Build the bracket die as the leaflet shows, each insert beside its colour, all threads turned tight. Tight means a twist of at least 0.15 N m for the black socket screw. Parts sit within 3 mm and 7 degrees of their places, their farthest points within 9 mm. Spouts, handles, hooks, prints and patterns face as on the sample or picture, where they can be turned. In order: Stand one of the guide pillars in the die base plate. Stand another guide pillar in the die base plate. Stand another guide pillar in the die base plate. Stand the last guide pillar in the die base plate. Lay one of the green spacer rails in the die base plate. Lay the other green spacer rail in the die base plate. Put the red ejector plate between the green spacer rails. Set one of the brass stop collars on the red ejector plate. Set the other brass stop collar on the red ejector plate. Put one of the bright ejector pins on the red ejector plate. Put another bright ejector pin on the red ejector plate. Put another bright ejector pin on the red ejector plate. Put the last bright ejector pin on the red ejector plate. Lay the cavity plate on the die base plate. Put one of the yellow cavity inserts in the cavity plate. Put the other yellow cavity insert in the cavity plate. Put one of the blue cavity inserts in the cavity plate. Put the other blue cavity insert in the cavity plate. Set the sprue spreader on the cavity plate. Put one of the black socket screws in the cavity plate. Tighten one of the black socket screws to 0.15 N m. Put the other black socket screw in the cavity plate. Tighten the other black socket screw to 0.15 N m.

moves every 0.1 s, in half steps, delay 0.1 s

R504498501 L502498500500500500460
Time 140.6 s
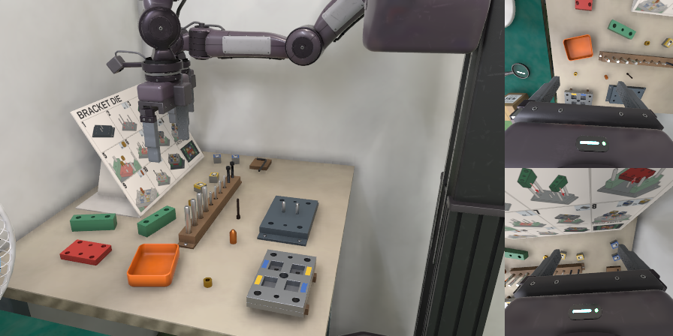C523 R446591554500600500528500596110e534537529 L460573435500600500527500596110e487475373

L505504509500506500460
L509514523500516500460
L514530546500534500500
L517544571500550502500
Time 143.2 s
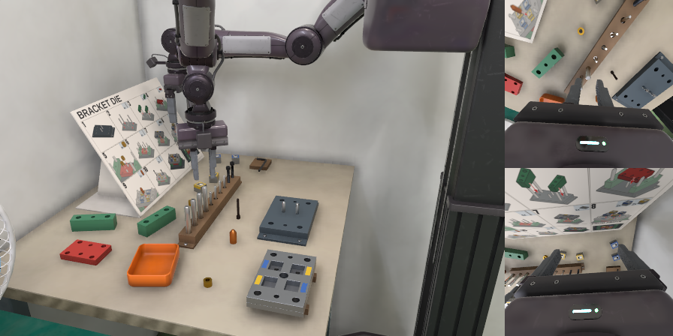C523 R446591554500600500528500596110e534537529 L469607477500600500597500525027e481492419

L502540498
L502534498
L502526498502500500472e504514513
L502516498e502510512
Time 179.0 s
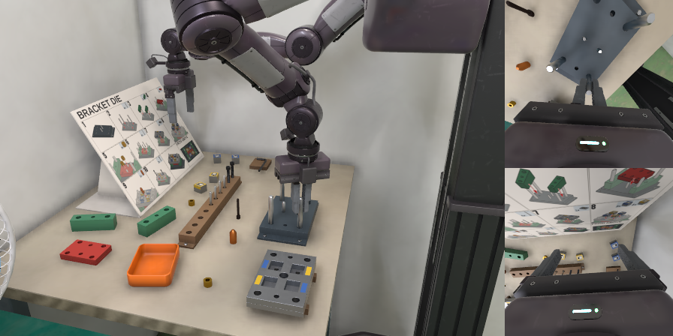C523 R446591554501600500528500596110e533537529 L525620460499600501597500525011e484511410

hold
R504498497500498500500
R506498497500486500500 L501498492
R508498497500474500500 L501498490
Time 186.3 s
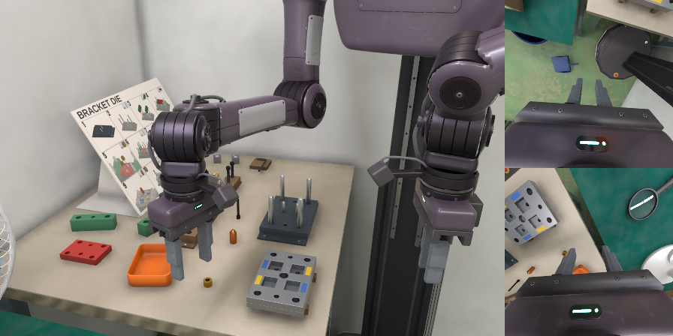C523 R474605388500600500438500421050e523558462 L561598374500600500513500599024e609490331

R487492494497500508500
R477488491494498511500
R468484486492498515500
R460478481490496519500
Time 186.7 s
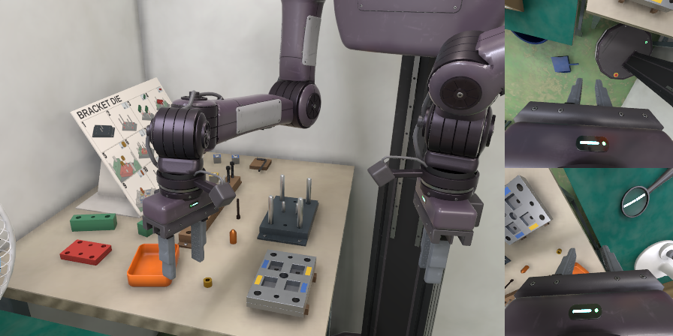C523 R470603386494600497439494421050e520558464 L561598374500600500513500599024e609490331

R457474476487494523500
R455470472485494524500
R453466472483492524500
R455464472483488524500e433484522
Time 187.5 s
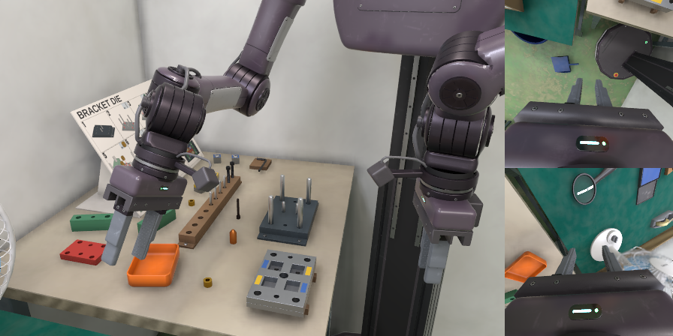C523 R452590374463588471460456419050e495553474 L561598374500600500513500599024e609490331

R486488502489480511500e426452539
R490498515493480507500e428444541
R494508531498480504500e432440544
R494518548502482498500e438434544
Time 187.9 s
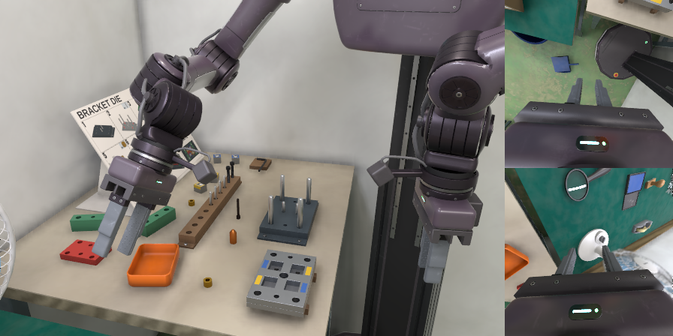C523 R448589375461582459477448418050e478542483 L561598374500600500513500599024e609490331

R496524566507484493500e446430545
R493528584509490489500e454426546
R491532598514494486500e462426545
R490530610518498484500e468424542
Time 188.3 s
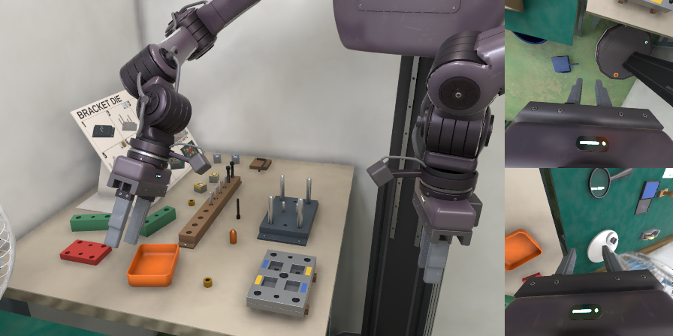C523 R446594391470587460482454413050e466526495 L561598374500600500513500599024e609490331

R490526622520502482500e476424543
R492522628520508482500e484426542
R495516628521512480500e491430539
R497510629521514480500e497436536
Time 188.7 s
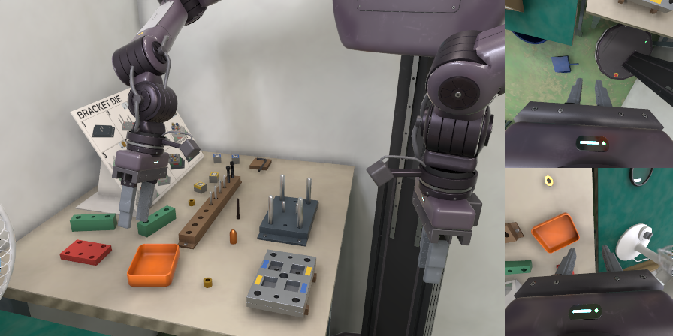C523 R444600418481595474474470408050e460509505 L561598374500600500513500599024e609490331

R500504623520516482500e502444533
R503498613518518484500e506452529
R507494602516518486500e509458525
R509492590514518488500e508462519
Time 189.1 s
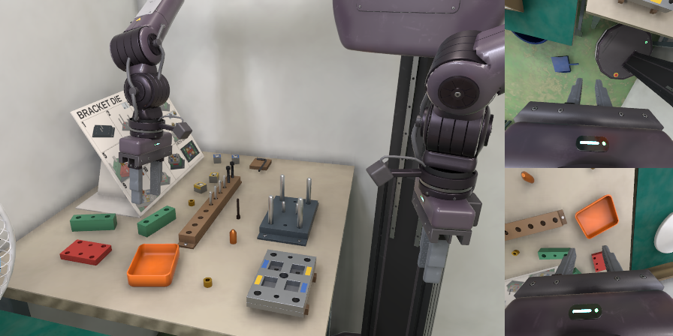C523 R443601444492599490459487410050e461495514 L561598374500600500513500599024e609490331

R510492576511516489500
R508490560509512491500
R509492543507510493500
R507494527504506497500
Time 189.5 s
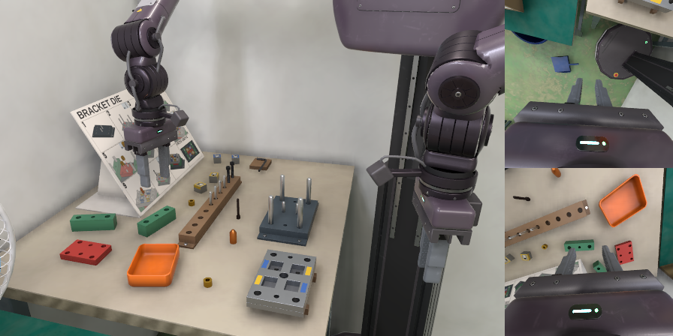C523 R445599460499600498449498414050e463486518 L561598374500600500513500599024e609490331

R504496513504502499500
hold
hold
hold
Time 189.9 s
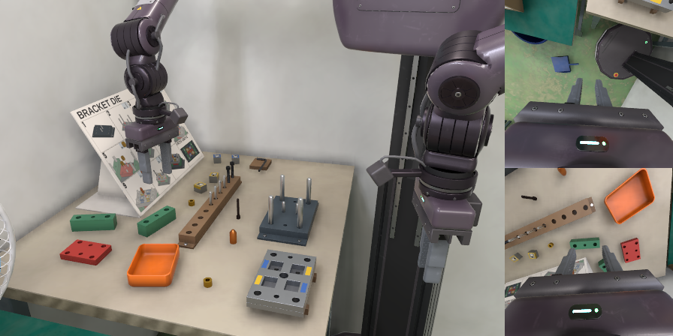C523 R445599462500600500447500415050e463485519 L561598374500600500513500599024e609490331

hold
hold
R504498501
R506498501
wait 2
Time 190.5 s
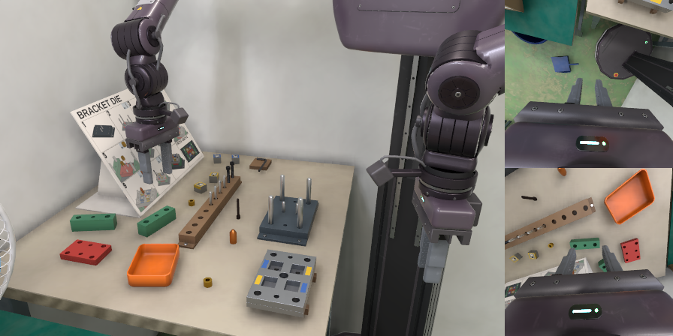C523 R445599462500600500447500415050e463485519 L561598374500600500513500599024e609490331

R502500500500500500540
R499510504500500500540
R496524512498500500540
R491546521498500500540
R486566528500500502540
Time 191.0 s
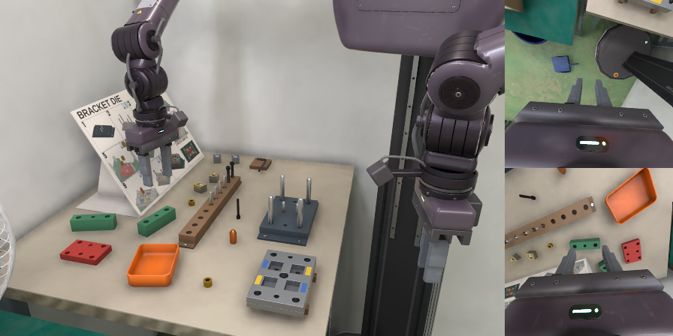C523 R445602463500600500447500415050e463486519 L561598374500600500513500599024e609490331

R486574530500500502540
R486572530500502500540
R491552521500502500540
R496532514500500502540
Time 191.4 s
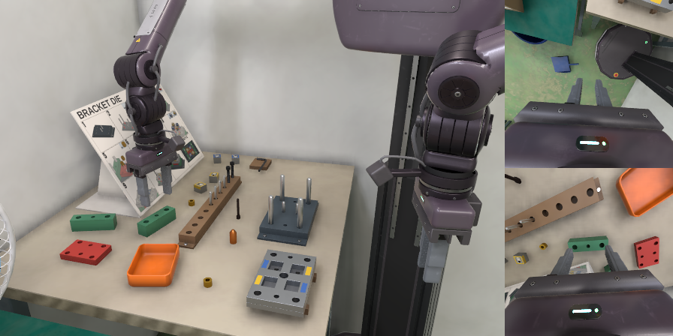C523 R441618470500600500447500415069e462493516 L561598374500600500513500599024e609490331

R499514506500498502527
hold
hold
hold
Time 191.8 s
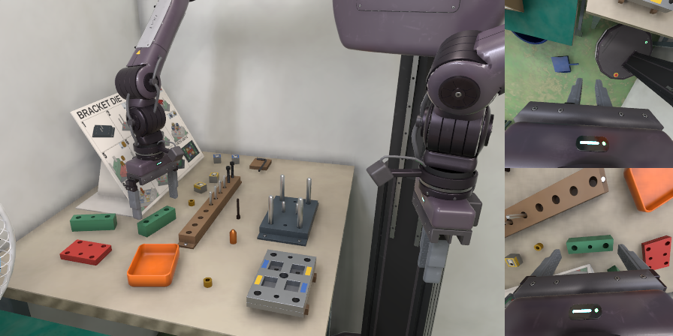C523 R440622471500600500447500415110e462496515 L561598374500600500513500599024e609490331

R502508500
R500518498500502500500
R500530498
R500534498e494526481
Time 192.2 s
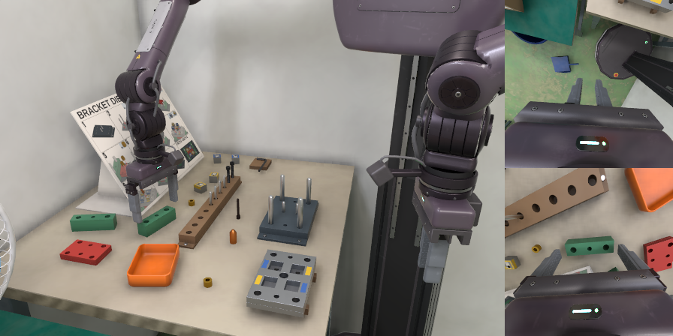C523 R440625471500600500446500416110e462498515 L561598374500600500513500599024e609490331

R502532498
R500522498500500502460
R504514502500500500460
R502506500500500500460
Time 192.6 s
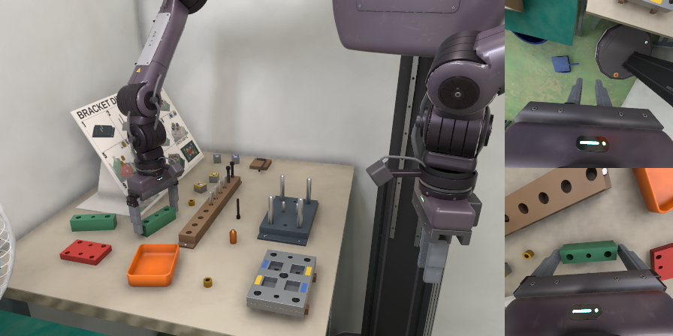C523 R440632471500600500446500416110e461502512 L561598374500600500513500599024e609490331

hold
hold
R502498500500500500460
R502498500500500500490
R502498500500500500490
R502498500500500500490
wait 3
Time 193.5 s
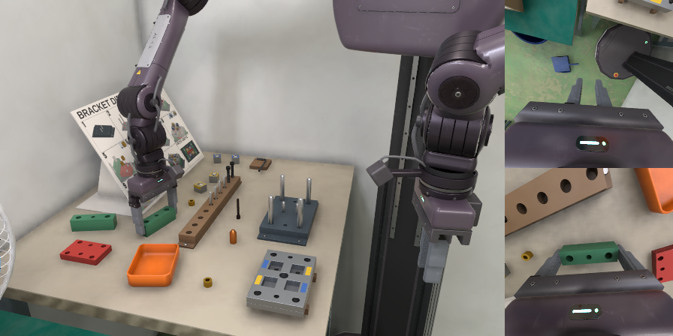C523 R440633471500600500446500416100e461503511 L561598374500600500513500599024e609490331

R504480501
R508462499500498500500
R523444497500488502500
R545434496500474502500
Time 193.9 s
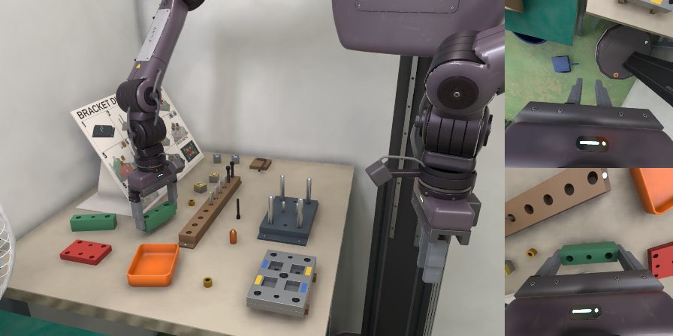C523 R441628471500600500448500415100e461501513 L561598374500600500513500599024e609490331

R567440495498456500500
R584456493498440498500
R594468492500434500500
R594472490500434500500
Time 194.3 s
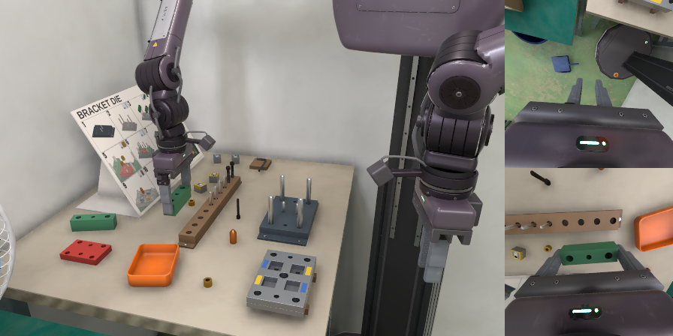C523 R456617469500600500483500401100e463491518 L561598374500600500513500599024e609490331

R594472488500436500500
R596472490500436500500
R598472490500434500500
R598470490500434500500
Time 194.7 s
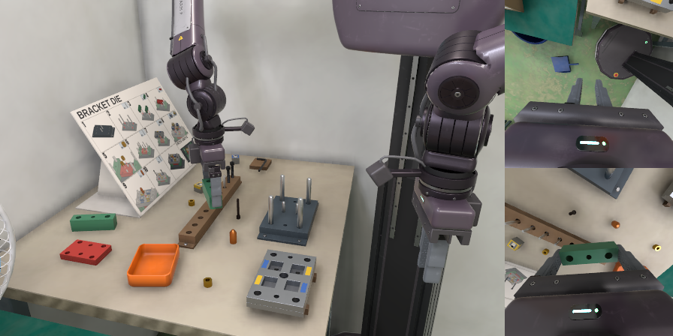C523 R477612467500600500533500406100e464488519 L561598374500600500513500599024e609490331

R596470490498436498500
R596472490498436498500
R596472490500436500500
R594474490500436500500
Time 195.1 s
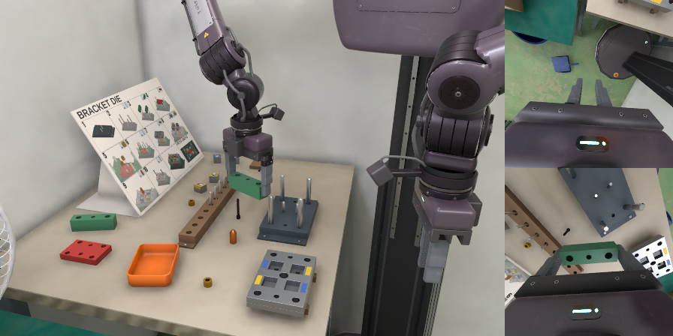C523 R498606465500600500574500433100e463491518 L561598374500600500513500599024e609490331

R584482491500438500500
R571492493500444500500
R549504496500466498500
R526514499
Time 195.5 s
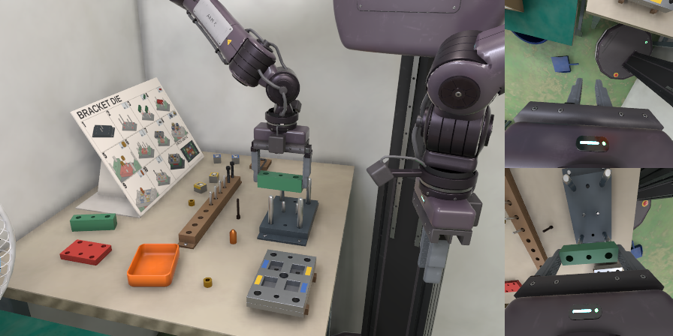C523 R514604463500600501596500471100e463503515 L561598374500600500513500599024e609490331

R512512502
hold
hold
R502496500
hold
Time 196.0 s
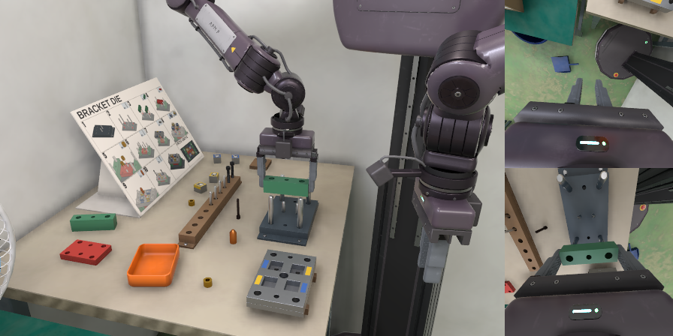C523 R516607463501600501596500473100e464506514 L561598374500600500513500599024e609490331

hold
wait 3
R502498502
hold
hold
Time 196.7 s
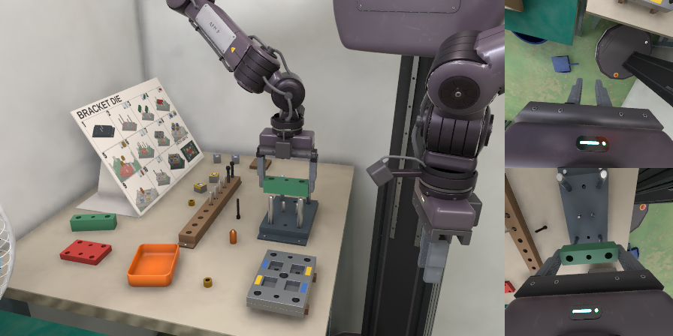C523 R516607463501600501596500473100e464507513 L561598374500600500513500599024e609490331

R504496502
hold
R502498502
R500502500
R500506500
R500506498500502502500
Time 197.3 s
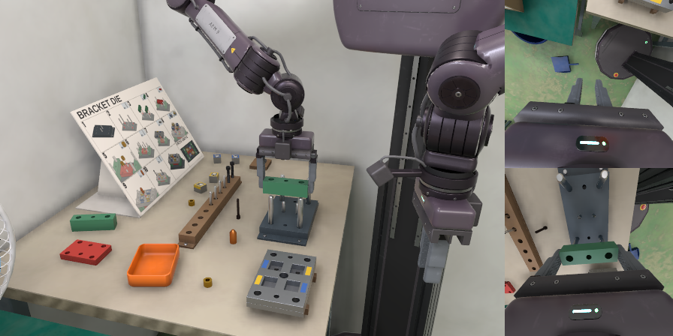C523 R516607463501600501596500472100e464507513 L561598374500600500513500599024e609490331

R500504500
R500502502500500500500
R502502502
R502502500
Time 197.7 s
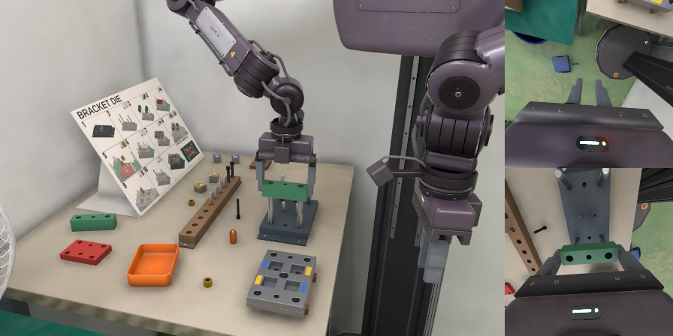C523 R516609462500600501596500472100e464508513 L561598374500600500513500599024e609490331

R502502500
R502504502
R502504502
hold
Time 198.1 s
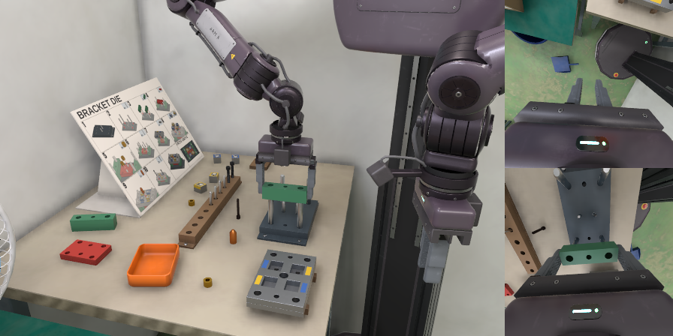C523 R516611462500600501596500472100e464508513 L561598374500600500513500599024e609490331

hold
hold
R502510500
R502524500
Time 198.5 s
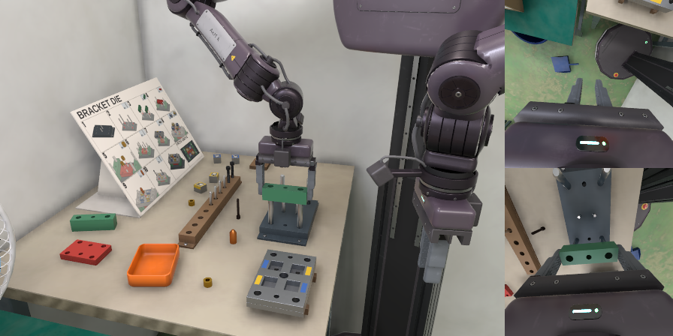C523 R516612462500600501596500472100e464508513 L561598374500600500513500599024e609490331

R502528500e500514488
R502528500
R502528500
R502528500
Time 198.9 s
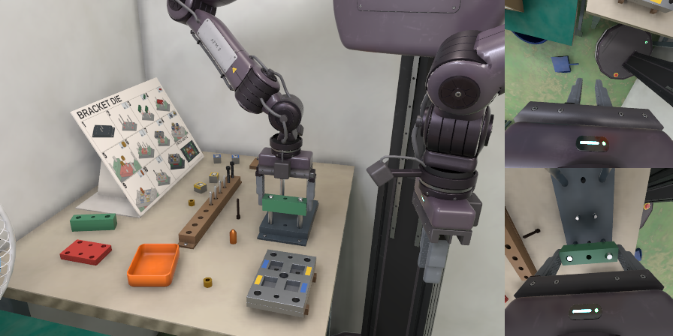C523 R516619462500600501596500472100e464512511 L561598374500600500513500599024e609490331

R504528502
R504528502
R504522502
R502514500
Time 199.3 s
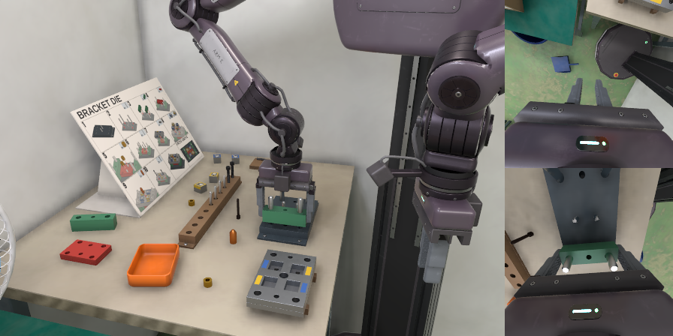C523 R516626462500600501596500472100e466515510 L561598374500600500513500599024e609490331

R502506500
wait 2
R502500502500500500510
hold
R502498502
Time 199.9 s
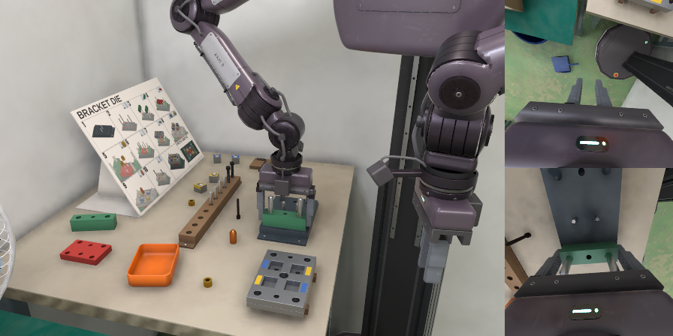C523 R516628462499600501596501472100e466517509 L561598374500600500513500599024e609490331

hold
R502496502
R502494502
R502480500
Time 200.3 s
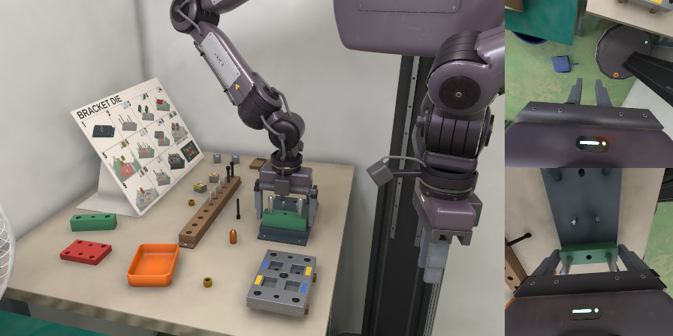C523 R516627462500600501596501472110e466517509 L561598374500600500513500599024e609490331

R500462500
R498436502
R492416503
R467426506500498500500
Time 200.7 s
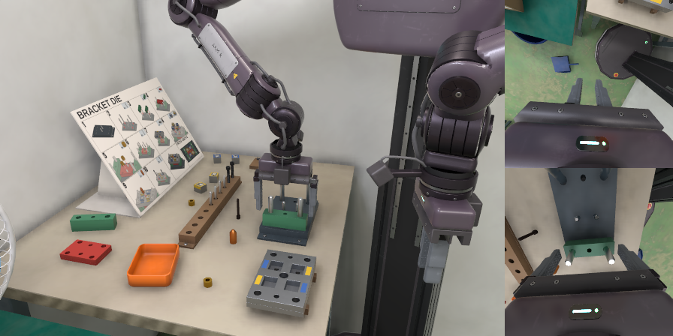C523 R515619462500600501596500472110e465512511 L561598374500600500513500599024e609490331

R441450506500494500500
R416478509500492500500
R402500510500490500500
R396510509500490500500
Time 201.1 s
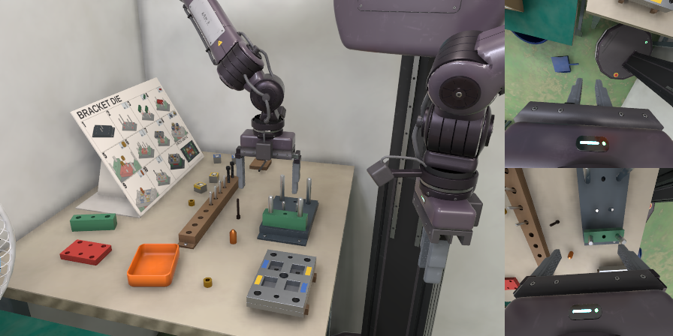C523 R503607463500600501597500475110e463497516 L561598374500600500513500599024e609490331

R396510509500492500500
R396510509500492500500
R396510509500490500500
R396508509500490500500
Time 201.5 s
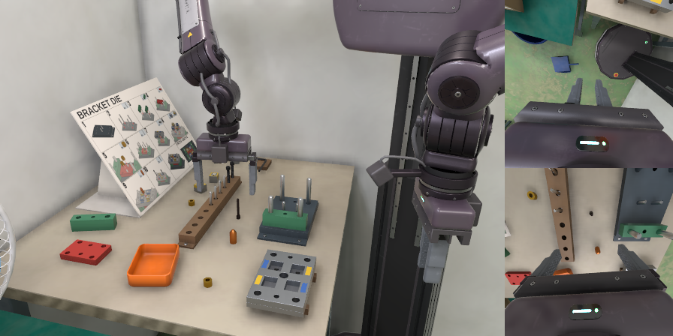C523 R479610465500600501598500482110e463489519 L561598374500600500513500599024e609490331

R398508509500490502500
R398510509500490502500
R398510507500492500500
R396508507498492500500
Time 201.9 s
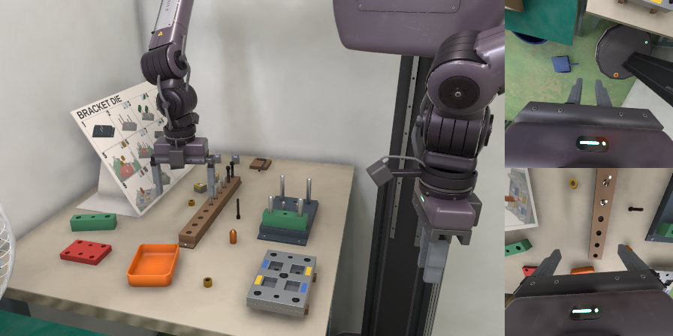C523 R456612467500600501600500490110e463489518 L561598374500600500513500599024e609490331

R396508509500490502500
R398510507500490502500
R398510507500492500500
R398508509500492500500
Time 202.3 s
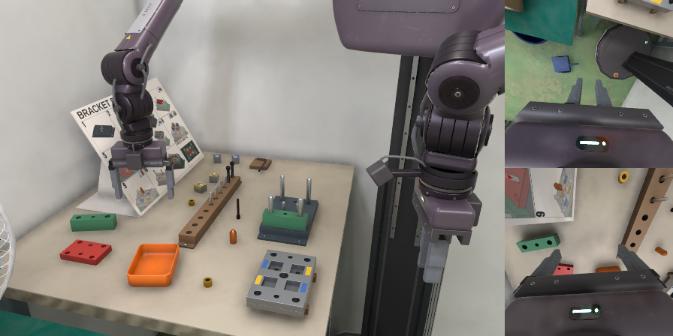C523 R432614468500600500600500497110e461494515 L561598374500600500513500599024e609490331

R398508509500490502500
R406514508500490502500
R418520508500492502500e483544431
R445524505
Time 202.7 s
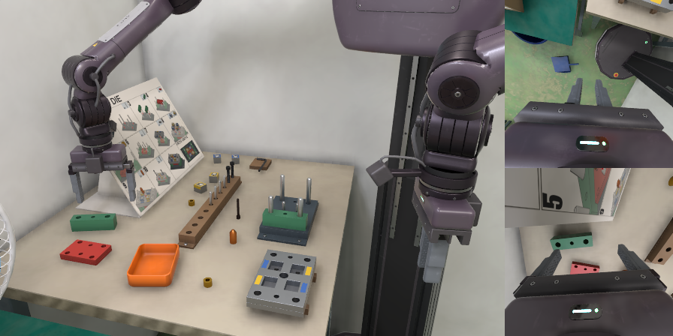C523 R410617470501600499600499504110e459504505 L561598374500600500513500599024e609490331

R471524502
R491516505
hold
hold
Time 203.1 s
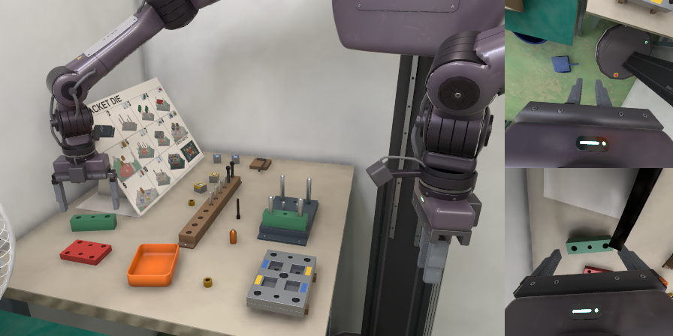C523 R401623470501600500600499506110e457510496 L561598374500600500513500599024e609490331

hold
hold
hold
R504496499
R504496499
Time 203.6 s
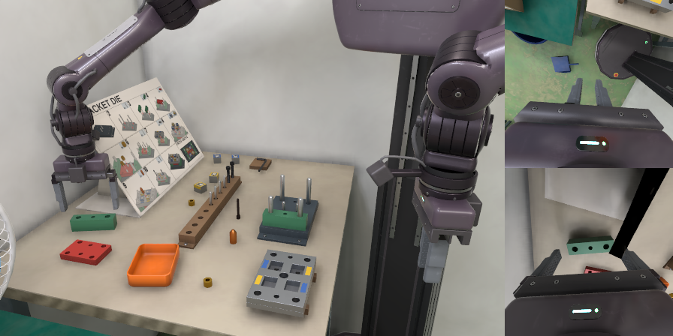C523 R401623471500600500600500506110e457510496 L561598374500600500513500599024e609490331

hold
hold
R506506499
R508518499
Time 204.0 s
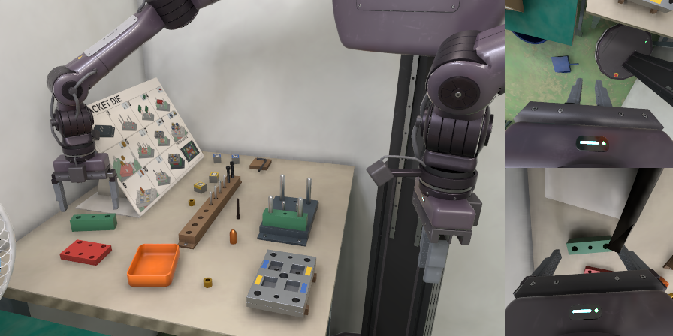C523 R401623470500600500600500506110e457510496 L561598374500600500513500599024e609490331

R508530499
R506536499
R504532499
R502522500500500500460
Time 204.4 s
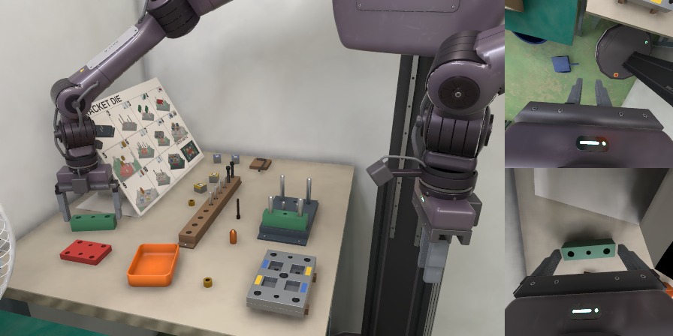C523 R402630470500600500600500506110e458514492 L561598374500600500513500599024e609490331

R502512500500500500460
R504504501500500502460
R504500501500500502460
R504498501500500500490
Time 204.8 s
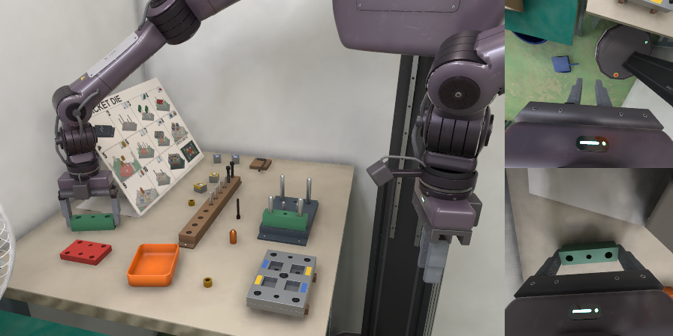C523 R402633470500600500600500506100e458517489 L561598374500600500513500599024e609490331

R504498501500500500490
R504498501500500502490
hold
hold
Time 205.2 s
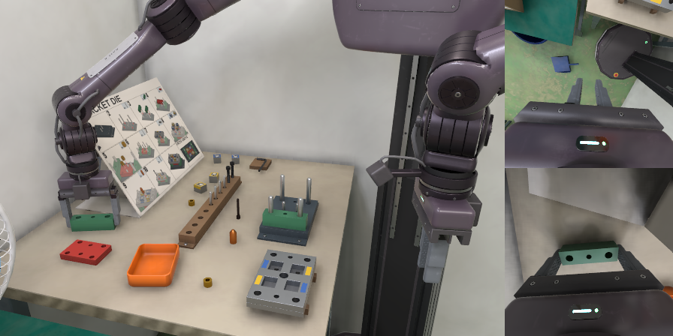C523 R402633470500600500600500506100e458517488 L561598374500600500513500599024e609490331

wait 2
R504482501
R504460501
R504428502
R512402504500500500500
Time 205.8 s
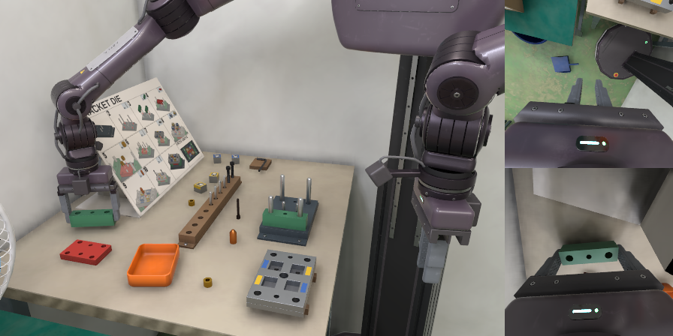C523 R402628470500600500600500506100e458514492 L561598374500600500513500599024e609490331

R537408507500502500500
R563428508500506500500
R587458515500508500500
R599476515500508500500
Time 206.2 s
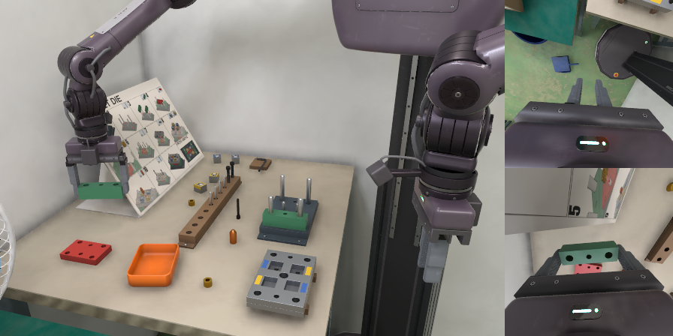C523 R411611472500600500600500503100e459499508 L561598374500600500513500599024e609490331

R607488516500508498500
R607488516498508500500
R607488518500508500500
R607488518500508498500
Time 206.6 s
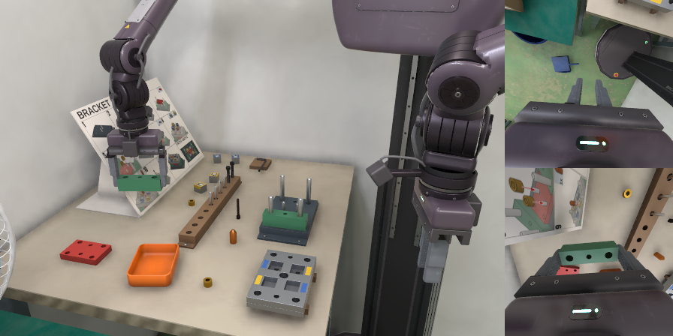C523 R434609476499600500600501497100e463487519 L561598374500600500513500599024e609490331

R605488516500508498500
R605488518500508500500
R607488518500508500500
R607488518500508500500
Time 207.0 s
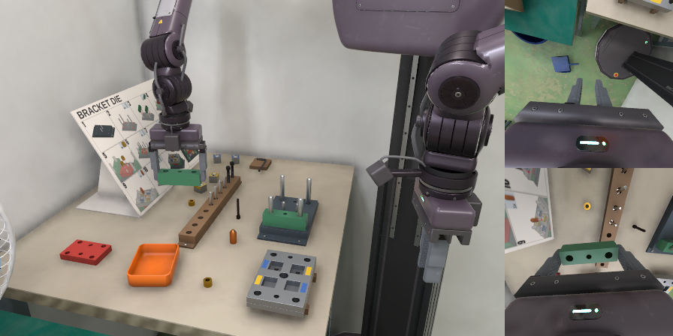C523 R457608479500600500600500490100e466478523 L561598374500600500513500599024e609490331

R605488518498508498500
R605488518498508498500
R605488518500508500500
R607488516500508500500
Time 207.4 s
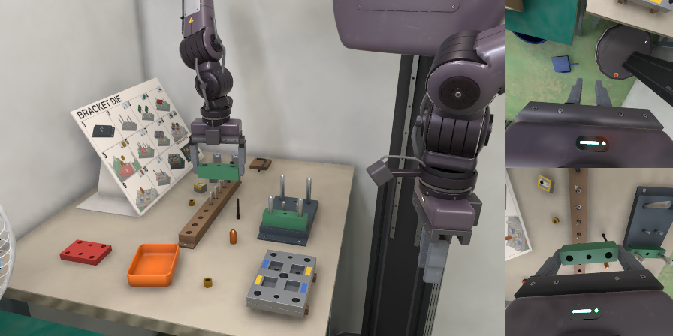C523 R480606483500600499599500484100e468473524 L561598374500600500513500599024e609490331

R607488516500508498500
R607490518500508498500
R605490516500508500500
R605490516500508500500
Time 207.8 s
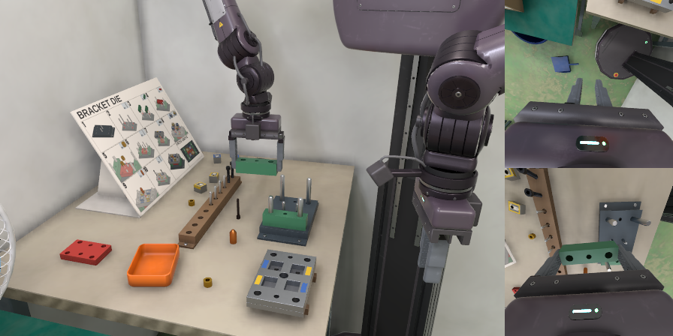C523 R503605487500600500598500478100e467474523 L561598374500600500513500599024e609490331

R597496515498508500500
R583502515498508500500
R555512511500506500500
R529520506
